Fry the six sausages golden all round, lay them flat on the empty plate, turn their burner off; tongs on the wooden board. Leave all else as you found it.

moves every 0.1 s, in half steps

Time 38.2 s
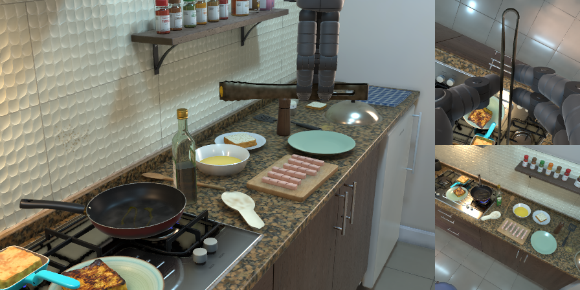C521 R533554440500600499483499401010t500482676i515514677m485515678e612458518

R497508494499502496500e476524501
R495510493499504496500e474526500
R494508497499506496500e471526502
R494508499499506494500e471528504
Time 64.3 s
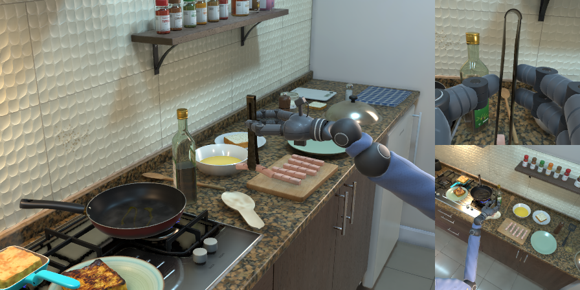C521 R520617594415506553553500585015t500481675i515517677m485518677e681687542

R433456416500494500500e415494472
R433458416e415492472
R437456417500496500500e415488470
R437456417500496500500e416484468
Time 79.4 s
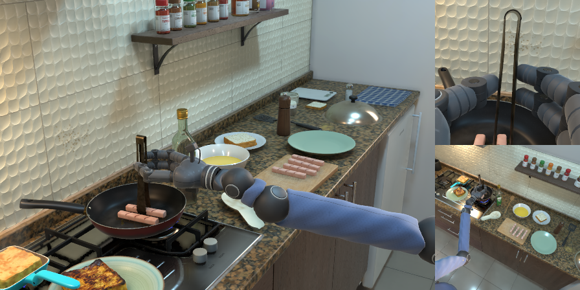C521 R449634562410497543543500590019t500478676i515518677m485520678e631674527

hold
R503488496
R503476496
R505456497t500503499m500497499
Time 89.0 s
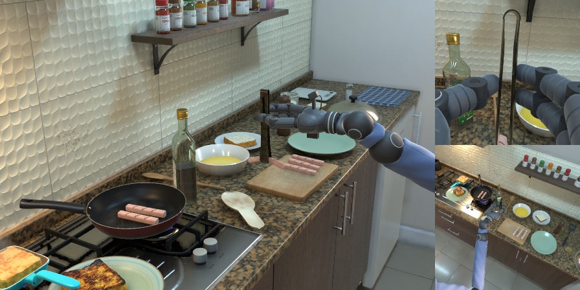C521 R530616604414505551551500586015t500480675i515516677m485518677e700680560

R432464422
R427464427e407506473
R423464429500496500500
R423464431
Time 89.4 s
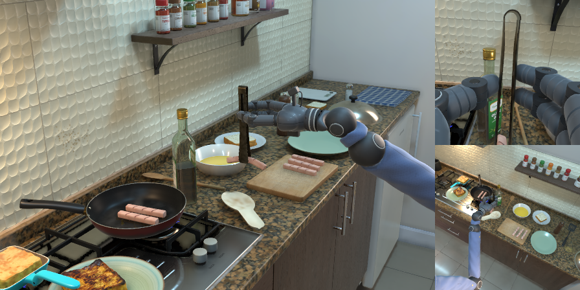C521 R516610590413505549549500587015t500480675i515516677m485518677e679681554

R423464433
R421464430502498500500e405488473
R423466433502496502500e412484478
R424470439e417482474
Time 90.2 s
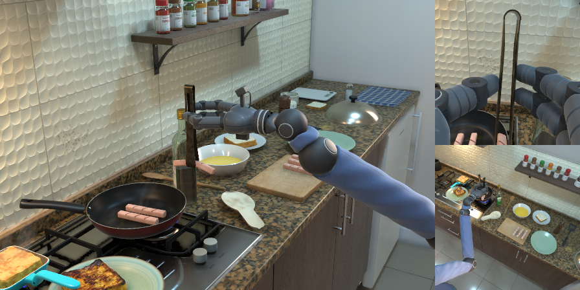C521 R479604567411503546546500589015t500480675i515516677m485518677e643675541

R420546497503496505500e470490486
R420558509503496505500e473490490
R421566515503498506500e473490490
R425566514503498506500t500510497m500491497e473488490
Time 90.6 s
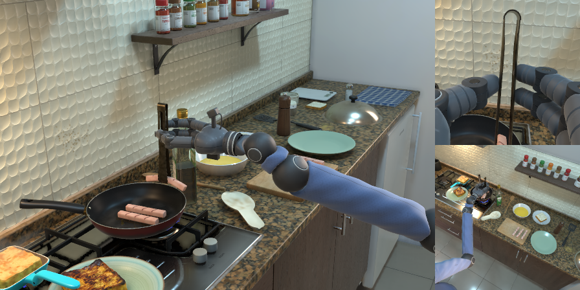C521 R463615569411499545545500589015t500480675i515516677m485518677e637673537

R442566510501496504500e481492491
R463564505e491498493
R486558500e501504492
R498548498e507508493
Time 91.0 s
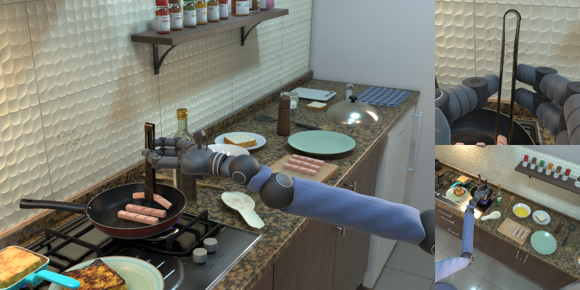C521 R453630571410496543543500590014t500480675i515516677m485518677e634673535

R503532496502500500500e505506497
R501516496t500508497i500494498m500494497e500502498
R500502498t500503499i500498499m500498499e498498500
Rt500499500i500501500m500501500e496498499
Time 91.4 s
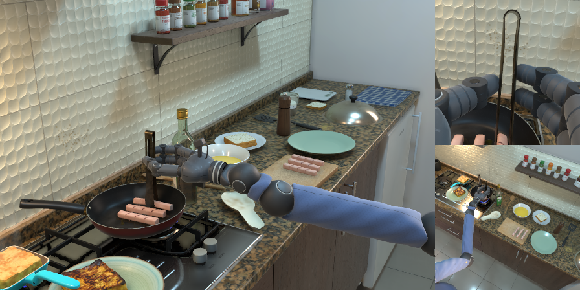C521 R453634571410496543543500590015t500480675i515517677m485519677e636674534

Rt500498500i500501500m500501500
hold
R503488496
R503476496t500503499
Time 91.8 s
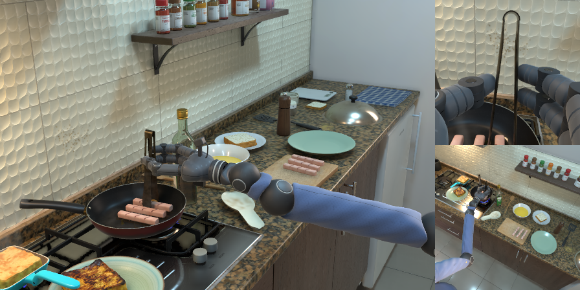C521 R453633571410496543543499590023t500475676i515519677m485522678e636674534

R505458495t500504499m500497499
R511442491t500505499i500498499m500496499e490490511
R528438484e504496513
R545442478t500506498m500495499e515506508
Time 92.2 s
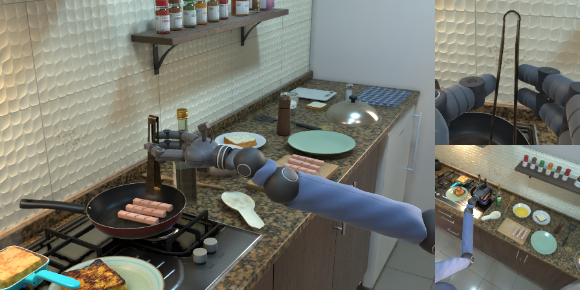C521 R457622569410496543543500590022t500477676i515519677m485522678e635673536

R546454476i500497499e518508502
R533466480e512506502
R516484488t500505498m500495498e504502501
Rt500505498m500495498
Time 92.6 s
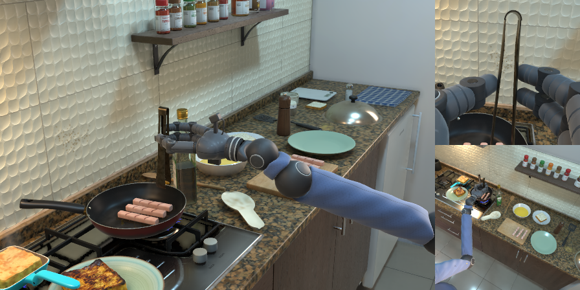C521 R463617566410496543543500590020t500478675i515519677m485521678e638675536

hold
Ri500497499m500495499
Rt500505499
R505494497t500503500m500496499
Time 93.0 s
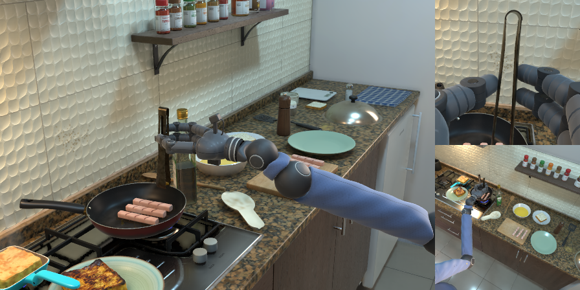C521 R463617566410496543543500590019t500478675i515519677m485520678e639675536

R513484494t500511496i500491497m500490496
R525472491498500498500t500520491i500484494m500483493
R546452488t500523489i500483493m500481492
R565434485497502495500t500520491i500484494m500484494e514502514
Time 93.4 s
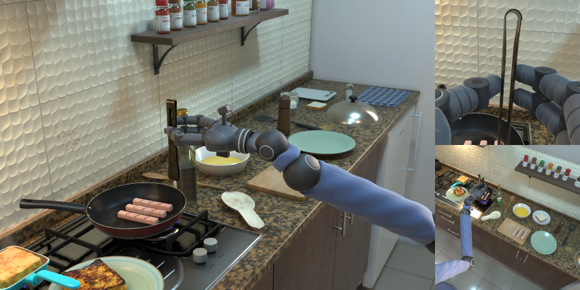C521 R470610564410498543543500590010t500483673i515515676m485516676e641676537

R577422484497502494500e514498518
R579418483497502494500i500484494e510496517
R575422482497502495500m500484494e504496515
R569428483499500496500e498494514
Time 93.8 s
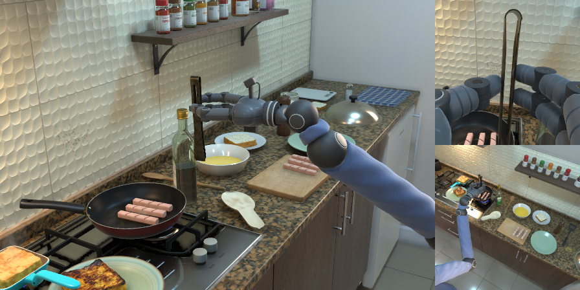C521 R485597561410503544544500590010t500483674i515515676m485516676e643675540

R554442487499500496500e496492512
R534462491
R515480494
R505492495500502500500
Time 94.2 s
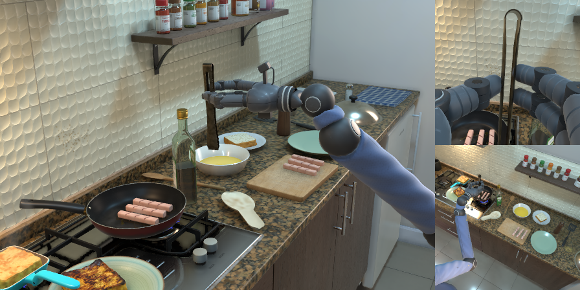C521 R493588560410505544544500590010t500483674i515515676m485516676e643674542

R501496496
hold
hold
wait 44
Rt500518492i500483493
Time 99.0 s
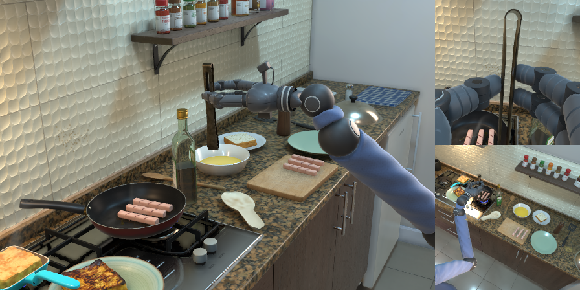C521 R493588560411505544545500590010t500483674i515515676m485516676e642674542

hold
hold
hold
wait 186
Ri500483492m500485495
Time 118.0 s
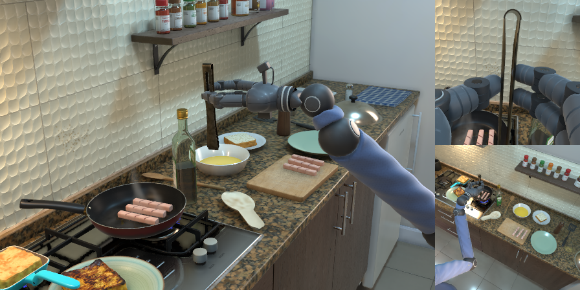C521 R493588560411505544545500590010t500483674i515514676m485516676e642674542

hold
hold
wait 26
Rm500485493
hold
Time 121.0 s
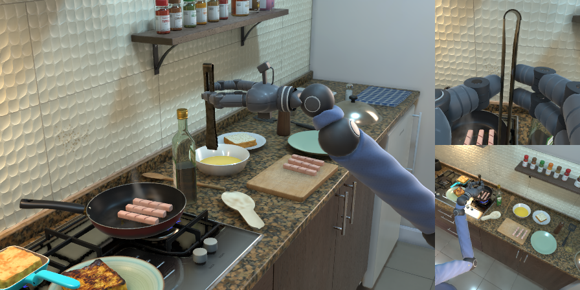C521 R493588560411505544545500590010t500483674i515514676m485515677e642674542

hold
hold
hold
hold
hold
hold
hold
hold
hold
hold
hold
hold
hold
hold
hold
hold
hold
hold
hold
hold
hold
hold
hold
hold
hold
hold
hold
hold
hold
hold
hold
hold
hold
hold
hold
hold
hold
hold
hold
Ri500484493m500484493
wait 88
Ri500485494
hold
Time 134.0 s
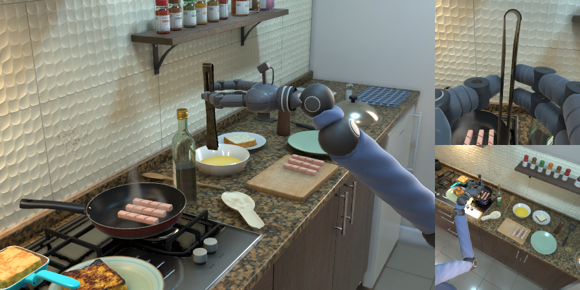C521 R493588560411505544545500590010t500483674i515514676m485515677e642674542

hold
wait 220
Rm500483492
hold
hold
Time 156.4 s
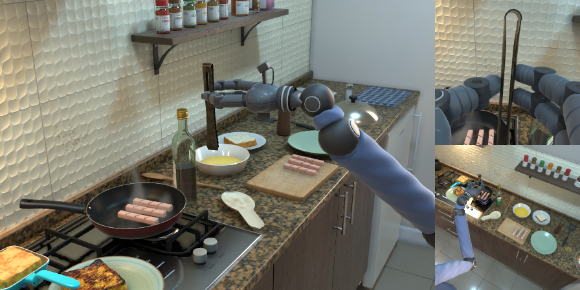C521 R493588560411505544545500590010t500483674i515514676m485515676e642674542

hold
hold
hold
hold
hold
hold
hold
hold
hold
hold
hold
hold
hold
hold
hold
hold
hold
hold
hold
hold
hold
hold
hold
hold
hold
hold
hold
hold
hold
hold
hold
hold
hold
hold
hold
hold
hold
hold
hold
hold
hold
hold
hold
hold
hold
hold
hold
hold
hold
hold
hold
hold
hold
hold
hold
hold
hold
hold
hold
hold
hold
hold
hold
hold
hold
hold
hold
hold
hold
hold
hold
hold
hold
hold
hold
hold
hold
hold
hold
hold
hold
hold
hold
hold
hold
hold
hold
hold
hold
hold
hold
hold
hold
hold
hold
hold
hold
hold
hold
hold
hold
hold
hold
hold
hold
hold
hold
hold
hold
hold
hold
hold
hold
hold
hold
hold
hold
hold
hold
hold
hold
hold
hold
hold
hold
Ri500484493m500484493
hold
hold
hold
hold
hold
hold
hold
hold
hold
hold
hold
hold
hold
hold
hold
hold
hold
hold
hold
hold
hold
hold
hold
hold
hold
hold
hold
hold
hold
hold
hold
hold
hold
hold
hold
hold
hold
hold
hold
hold
hold
hold
hold
hold
hold
hold
hold
hold
hold
hold
hold
hold
hold
hold
hold
hold
hold
hold
hold
hold
hold
hold
hold
hold
hold
hold
hold
hold
hold
hold
hold
hold
hold
hold
hold
hold
hold
hold
hold
hold
hold
hold
hold
hold
hold
hold
hold
hold
hold
hold
hold
hold
hold
hold
hold
hold
hold
hold
hold
hold
hold
hold
hold
hold
hold
hold
hold
hold
hold
hold
hold
hold
hold
hold
hold
hold
hold
hold
hold
hold
hold
hold
hold
hold
hold
hold
hold
hold
hold
hold
hold
hold
hold
hold
hold
hold
hold
hold
hold
hold
hold
hold
hold
hold
hold
hold
hold
hold
hold
hold
hold
hold
hold
hold
hold
hold
hold
hold
hold
hold
hold
hold
hold
hold
hold
hold
hold
hold
hold
hold
hold
hold
hold
hold
hold
hold
hold
hold
hold
hold
hold
hold
hold
hold
hold
hold
hold
hold
hold
hold
hold
hold
hold
hold
hold
hold
hold
hold
hold
hold
hold
hold
hold
hold
hold
hold
hold
hold
hold
hold
hold
hold
hold
hold
hold
hold
hold
hold
hold
hold
hold
hold
hold
hold
hold
hold
hold
hold
hold
hold
hold
hold
hold
hold
hold
hold
hold
hold
hold
hold
hold
hold
hold
hold
hold
hold
hold
hold
hold
hold
hold
hold
hold
hold
hold
hold
hold
hold
hold
hold
hold
hold
hold
hold
hold
hold
hold
hold
hold
hold
Ri500483493m500485494
hold
hold
hold
hold
hold
hold
hold
hold
hold
hold
hold
hold
hold
hold
hold
hold
hold
hold
hold
hold
hold
hold
hold
hold
hold
hold
hold
hold
hold
hold
hold
hold
hold
hold
hold
hold
hold
hold
hold
hold
hold
hold
hold
hold
hold
hold
hold
hold
hold
hold
hold
hold
hold
hold
hold
hold
hold
hold
hold
hold
hold
hold
hold
hold
hold
hold
hold
hold
hold
hold
hold
hold
hold
hold
hold
hold
hold
hold
hold
hold
hold
hold
hold
hold
hold
hold
hold
hold
hold
hold
hold
hold
hold
hold
hold
hold
hold
hold
hold
hold
hold
hold
hold
hold
hold
hold
hold
hold
hold
hold
hold
hold
hold
hold
hold
hold
hold
hold
hold
hold
hold
hold
hold
hold
hold
hold
hold
hold
hold
hold
hold
hold
hold
hold
hold
hold
hold
hold
hold
hold
hold
hold
hold
hold
hold
hold
hold
hold
hold
hold
hold
hold
hold
hold
hold
hold
hold
hold
hold
hold
hold
hold
hold
hold
hold
hold
hold
hold
hold
hold
hold
hold
hold
hold
hold
hold
hold
hold
hold
hold
hold
hold
hold
hold
hold
hold
hold
hold
hold
hold
hold
hold
hold
hold
hold
hold
hold
hold
hold
hold
hold
hold
hold
hold
hold
hold
hold
hold
hold
hold
hold
hold
hold
hold
hold
hold
hold
hold
hold
hold
hold
hold
hold
hold
hold
hold
hold
Rm500484493
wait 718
Rt500518492m500483492
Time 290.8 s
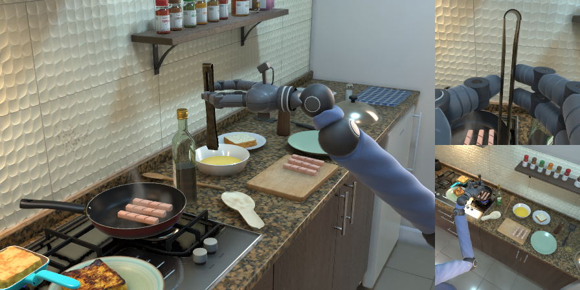C521 R493588560411505544545500590010t500483674i515514676m485515677e642674542

hold
hold
hold
hold
hold
hold
hold
hold
hold
hold
hold
hold
hold
hold
hold
hold
hold
hold
hold
hold
hold
hold
hold
hold
hold
hold
hold
hold
hold
hold
hold
hold
hold
hold
hold
hold
hold
hold
hold
hold
hold
hold
hold
hold
hold
hold
hold
hold
hold
hold
hold
hold
hold
hold
hold
hold
hold
hold
Rm500484493
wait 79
Rt500519492m500485494
hold
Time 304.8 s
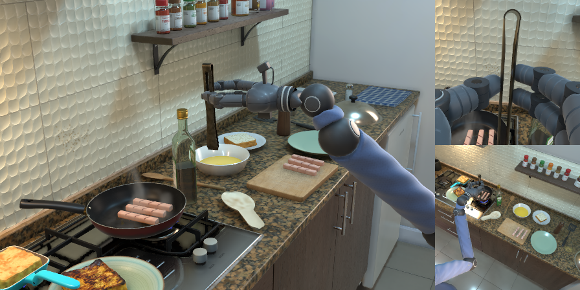C521 R493588560411505544545500590010t500483674i515514676m485515676e642674542

hold
hold
hold
hold
hold
hold
hold
hold
hold
hold
hold
hold
hold
hold
hold
hold
hold
hold
hold
hold
hold
hold
hold
hold
hold
hold
hold
hold
hold
hold
hold
hold
hold
hold
hold
hold
hold
hold
hold
hold
hold
hold
hold
hold
hold
hold
hold
hold
hold
hold
hold
hold
hold
hold
hold
hold
hold
hold
hold
hold
hold
hold
hold
hold
Rt500520491i500484493
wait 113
Rt500521490i500485494m500485494
hold
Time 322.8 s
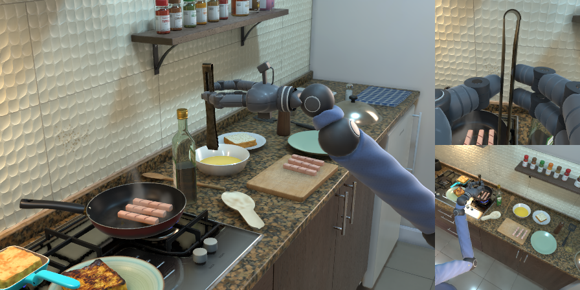C521 R493588560411505544545500590010t500483674i515514676m485515677e642674542

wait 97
Rt500520490i500484493
hold
hold
hold
hold
hold
hold
hold
hold
hold
hold
hold
hold
hold
hold
hold
hold
hold
hold
hold
hold
hold
hold
hold
hold
hold
hold
hold
hold
hold
hold
hold
hold
hold
hold
hold
hold
hold
hold
hold
hold
hold
hold
hold
hold
hold
hold
hold
hold
hold
hold
hold
hold
hold
hold
hold
hold
hold
hold
hold
hold
hold
R493504495
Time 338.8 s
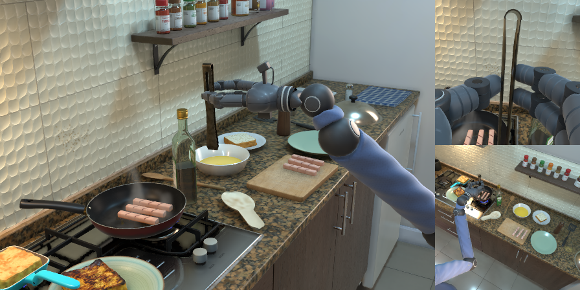C521 R493588560411505545545500590010t500483674i515514677m485516677e642674542

R483516494
R465534489502498502500
R449548487503498505500e504510484
R441556486503500506500e500508484
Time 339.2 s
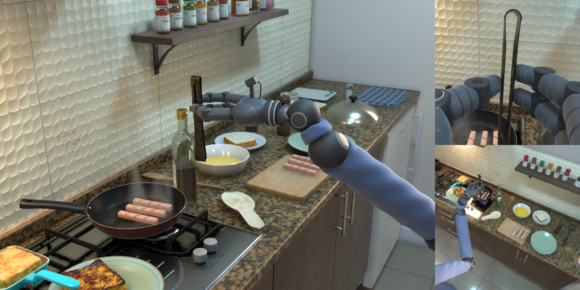C521 R484597559410503544544500590010t500483674i515514677m485516677e642675539

R438560483503500506500e495506481
R436562483503498505500e491504481
R435562485503498505500e489502480
R437562485503498505500e485500480
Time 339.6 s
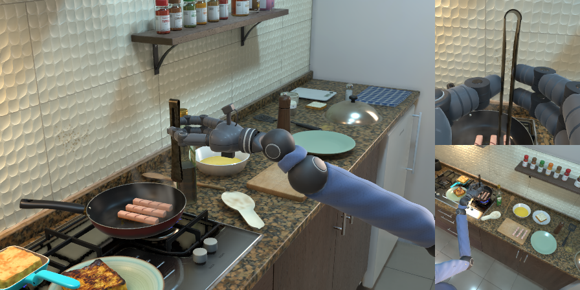C521 R470611556410498543543500590010t500483674i515514677m485516677e640676534

R438562483501498504500e481498479
R439558486501498504500e478496481
R443554486503498505500e478494483
R461538489e482494487
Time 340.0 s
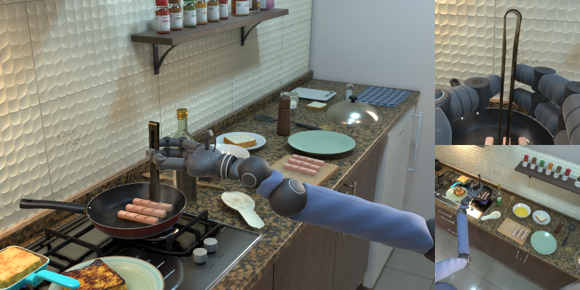C521 R457624554410495542543500590010t500483674i515514677m485516677e635676530

R477524491502500502500e487496492
R491508495
hold
hold
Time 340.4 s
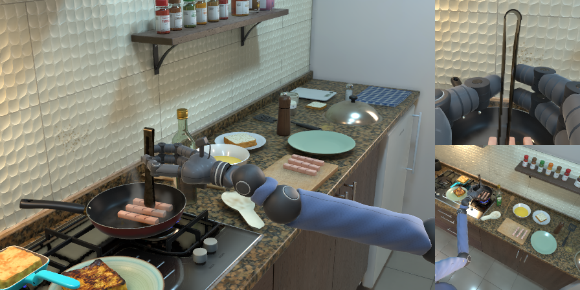C521 R455626553410494543543500590010t500483674i515514677m485516677e634675528

hold
R489498494
R473500492
R459504488
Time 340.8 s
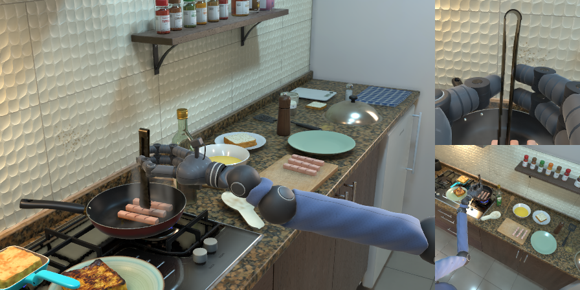C521 R450627553410494543543500590010t500483674i515514677m485516677e631674527

R453510487
R471514490
R491514495
R503510496500498500500
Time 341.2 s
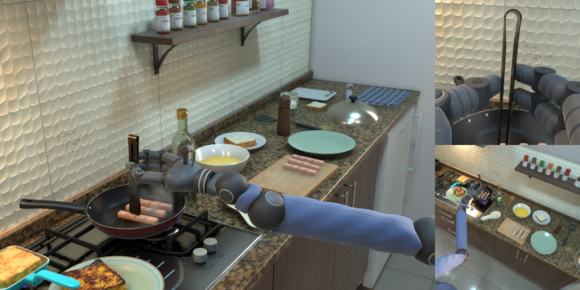C521 R445630551410494543543500590010t500483674i515514677m485516677e627672524

R503504496e501498508
R502502498
hold
hold
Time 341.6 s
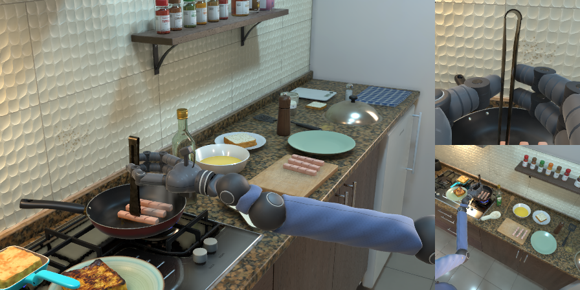C521 R445631551409494542542500591010t500483674i515514677m485516677e627672525

hold
R501500496
R501500494
R499500490
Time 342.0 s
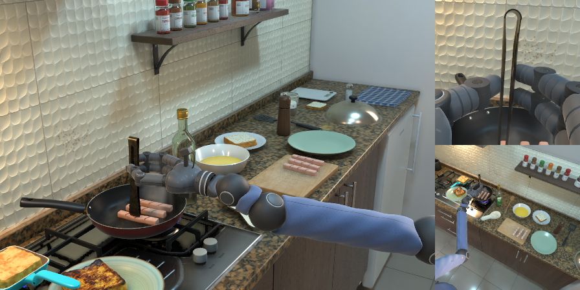C521 R445632551409494542542500591010t500483674i515514677m485516677e627672525

R496500485
R494500483
R494502483
R494502483t500519491i500483492
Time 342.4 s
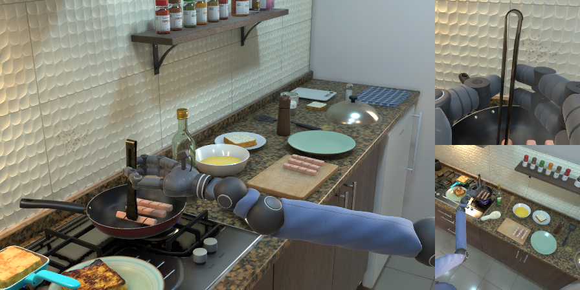C521 R443633548409494542542500591010t500483674i515515677m485515677e626672523

R496498483
R496482485
R501468490
R516466504e502496516
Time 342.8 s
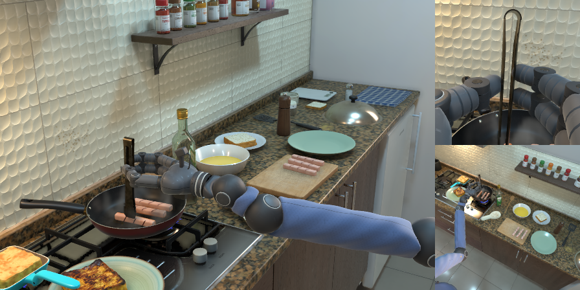C521 R443629546409494542542500591010t500483674i515514676m485516677e625672521

R532474517500498500500e522504529
R547484529500496500500e537512535
R550490531e544514534
R533496521
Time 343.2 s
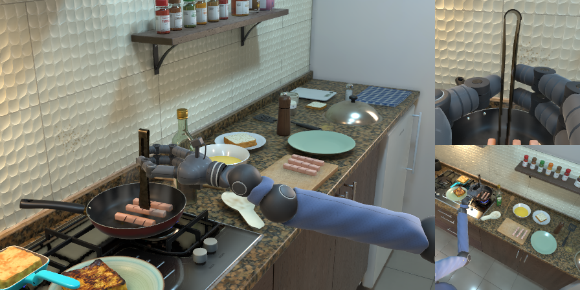C521 R453627553409494540540500591010t500483674i515514676m485516677e632674528

hold
hold
hold
hold
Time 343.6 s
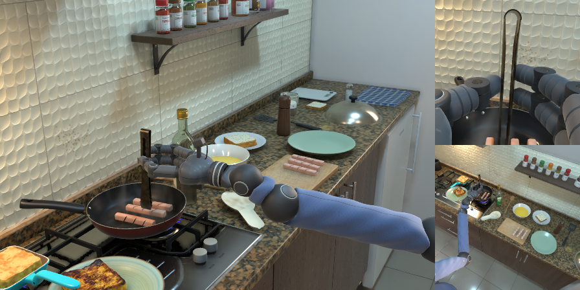C521 R452627553409494540540500591010t500483674i515514676m485516677e633675529

hold
R502496500
R502496498
hold
hold
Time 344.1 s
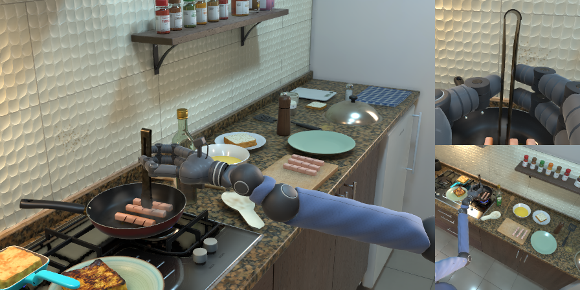C521 R453627553409494540540500591010t500483674i515514676m485516677e633675529

hold
R494498511
R487500524
R481502538498498498500
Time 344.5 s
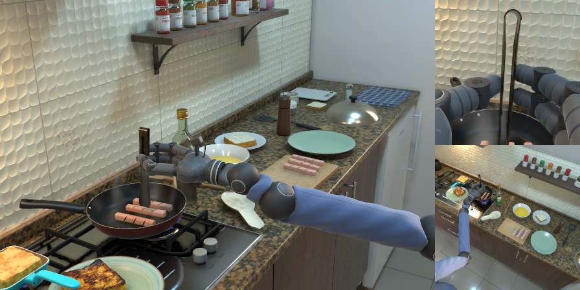C521 R450628557409494540540500592010t500483674i515514676m485516677e632674530

R480506540
R490512527
R497518506e499498506
R503514496e500500502
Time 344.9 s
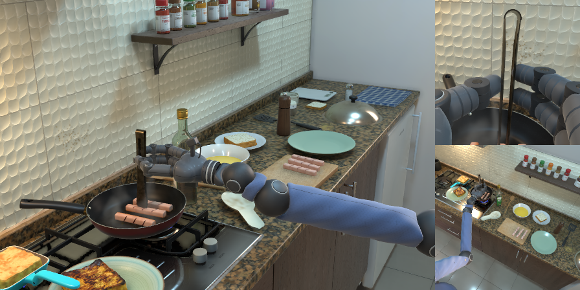C521 R448631562408495540540500592010t500483674i515514676m485516677e632672532

R503506494e498498500
R501502494e496498499
hold
R497500492
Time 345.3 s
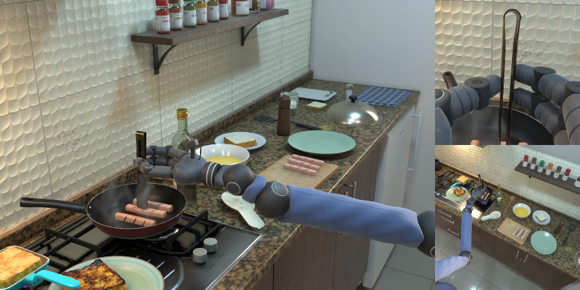C521 R448632562408495540540500592010t500483674i515514676m485516677e632672532

R496498485
R494500483
R494502483
R495504481
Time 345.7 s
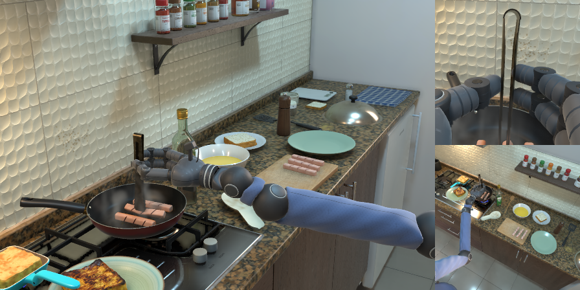C521 R447632559408495540540500592010t500483674i515514676m485515677e630672531

R496502483
R498484488
R501468490
R516464500
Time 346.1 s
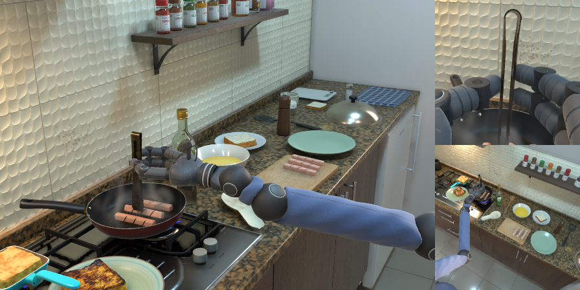C521 R446629557408495540540500592010t500483674i515514676m485515677e629672529

R533472511e515502520
R548482521500502500500e532508529
R551490525
R532496515
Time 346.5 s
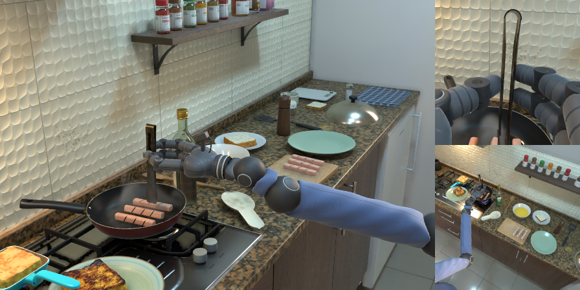C521 R456627562409496540540500591010t500483674i515514676m485516677e636674534

R512496504
hold
hold
hold
hold
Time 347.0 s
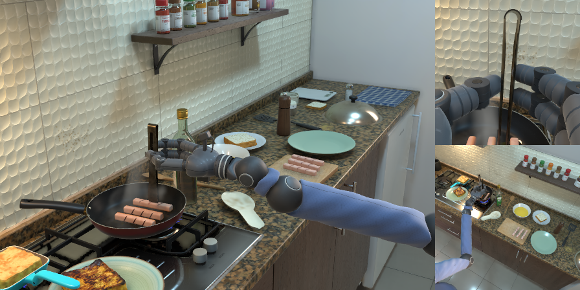C521 R456627562409495540540500591010t500483674i515514676m485516677e637675534

R497498510
R489502525
R483504538
R482504540
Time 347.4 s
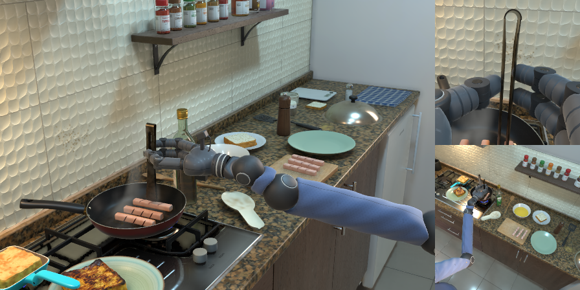C521 R454628567409495541541500591010t500483674i515514676m485516677e636673536

R488512527
R497518506
R503514496
R503506494
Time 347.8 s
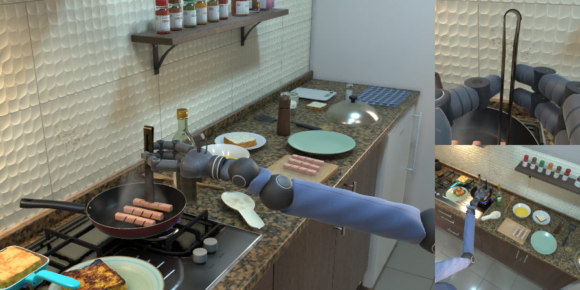C521 R452631571409495540540500591010t500483674i515514676m485516677e635673536

hold
R499500494
R497498492e495496505
R496498487
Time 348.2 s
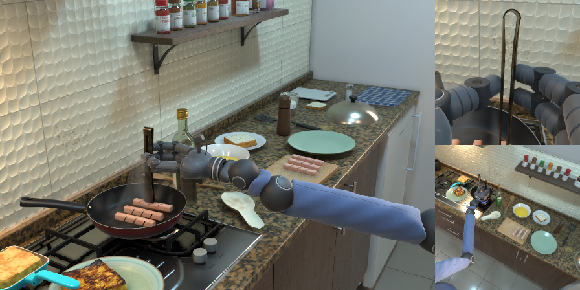C521 R452632570409495540540500591010t500483674i515514676m485516677e635673537

R496502485
R495504481
R495504481
R494502483i500485493m500483492
